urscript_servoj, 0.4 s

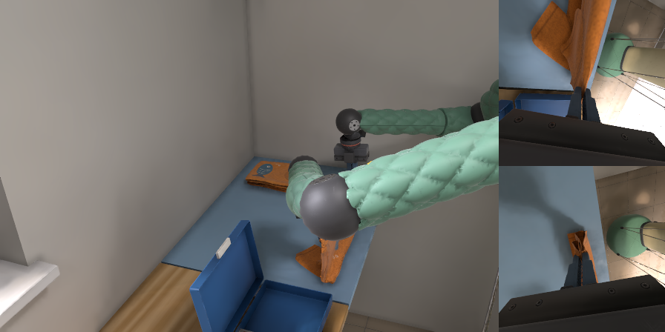R joints 6 46 -17 113 49 -104 -53, 581 -412 156, -11 1 -99, -98 14 11, 4. L joints 73 21 -104 95 -94 77 -24, 640 -42 157, -27 4 -96, -95 15 27, 5. Torso joints 945. Base. Camera 496 1183 1008, 25 -86 -45, -97 -25 -5
servoj([0.1005, 0.8030, -0.3045, 1.9659, 0.8625, -1.8100, -0.9188]) # right
rq_move(245) # right
servoj([1.2684, 0.3735, -1.8206, 1.6597, -1.6425, 1.3501, -0.4160]) # left
rq_move(244) # left
set_torso([0.945])
set_base([0.000, 0.000, 0.0000])

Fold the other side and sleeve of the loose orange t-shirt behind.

servoj([0.1025, 0.8523, -0.3358, 1.9919, 0.9189, -1.7964, -0.8759]) # right
rq_move(241) # right
servoj([1.2673, 0.3762, -1.8126, 1.6691, -1.5921, 1.3801, -0.4202]) # left
rq_move(240) # left
set_base([0.000, 0.000, 0.0007])
